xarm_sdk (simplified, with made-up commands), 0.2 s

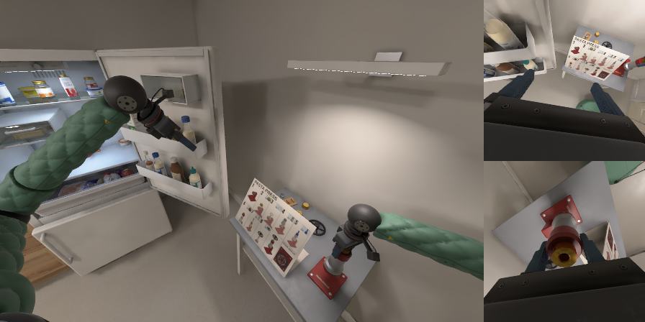R 563 -303 1037, 0 0 -100, -51 86 0, 59. L 618 321 1437, 52 -28 -81, -56 -82 -8, 110. Base. Camera 150 17 1684, 82 16 -54, 19 -98 0
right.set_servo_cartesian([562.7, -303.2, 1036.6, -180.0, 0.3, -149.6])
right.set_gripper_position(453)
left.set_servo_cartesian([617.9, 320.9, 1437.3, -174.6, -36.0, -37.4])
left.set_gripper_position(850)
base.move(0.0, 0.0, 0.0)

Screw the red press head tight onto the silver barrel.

right.set_servo_cartesian([561.9, -302.7, 1037.3, -180.0, 0.2, -161.1])
right.set_gripper_position(374)
left.set_servo_cartesian([617.8, 321.0, 1437.3, -174.5, -35.9, -37.4])
